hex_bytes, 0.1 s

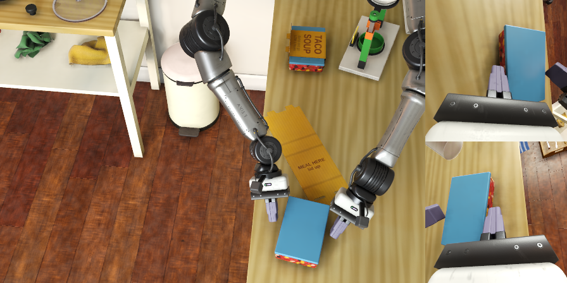R 114 1309 715, 10 65 -75, -98 21 5, 0. L 268 1308 668, -48 76 -45, -85 -26 46, 0. Base. Camera 1354, -3 81 59, 100 3 0

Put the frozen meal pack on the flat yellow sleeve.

7EB7D8837800800800FD37F182483D800800800FFF800800800
